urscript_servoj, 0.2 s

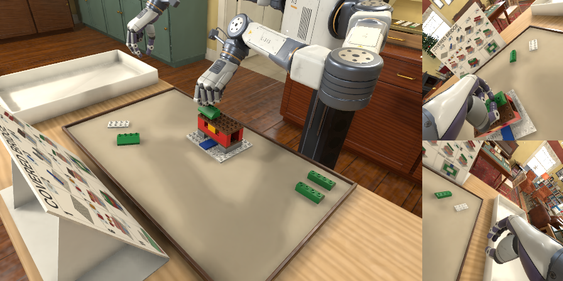R joints 93 40 -87 96 66 -69 48, 637 -138 180, 0 -1 -100, 98 21 0, 17, tips 15 30 124, 24 63 125, 7 63 125, -10 40 66, -21 39 60. L joints 83 47 -86 126 48 -99 99, 499 177 116, 0 0 -100, -92 -40 0, 0, tips 18 -35 106, 19 -55 108, 7 -45 63, -10 -43 55, -22 -42 51. Torso joints 652. Base. Camera 729 860 519, -27 -76 -59, -95 31 3
servoj([1.6289, 0.6932, -1.5219, 1.6701, 1.1552, -1.2025, 0.8352]) # right
rq_move(209) # right
set_thumb([0.015, 0.030, 0.124]) # right
set_index([0.024, 0.063, 0.125]) # right
set_middle([0.007, 0.063, 0.125]) # right
set_ring([-0.010, 0.040, 0.066]) # right
set_little([-0.021, 0.039, 0.060]) # right
servoj([1.4424, 0.8165, -1.5011, 2.1980, 0.8456, -1.7267, 1.7301]) # left
rq_move(255) # left
set_thumb([0.018, -0.035, 0.106]) # left
set_index([0.019, -0.055, 0.108]) # left
set_middle([0.007, -0.045, 0.063]) # left
set_ring([-0.010, -0.043, 0.055]) # left
set_little([-0.022, -0.042, 0.051]) # left
set_torso([0.652])
set_base([0.000, 0.000, 0.0000])

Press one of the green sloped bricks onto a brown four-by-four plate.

set_middle([0.007, 0.063, 0.126]) # right
set_ring([-0.010, 0.041, 0.065]) # right
servoj([1.4389, 0.8166, -1.5035, 2.1973, 0.8414, -1.7235, 1.7305]) # left
set_thumb([0.018, -0.040, 0.104]) # left
set_index([0.020, -0.051, 0.106]) # left
set_ring([-0.011, -0.044, 0.055]) # left
set_base([0.000, 0.000, -0.0002])
